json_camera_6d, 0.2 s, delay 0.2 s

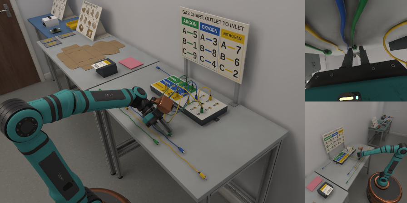R 72 141 1212, 68 73 -13, 64 -49 60, 20. Base. Camera 1717, -8 -81 -57
{"arm": {"position": [0.072, 0.141, 1.212], "rotation": [-0.372, 0.484, 0.792, 0.637, -0.487, 0.597], "gripper": 0.020}, "base": [0.000, 0.000, 0.000]}

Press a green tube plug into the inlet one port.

{"arm": {"position": [0.074, 0.144, 1.216], "rotation": [-0.371, 0.483, 0.793, 0.638, -0.488, 0.595], "gripper": 0.020}, "base": [0.000, 0.000, 0.000]}
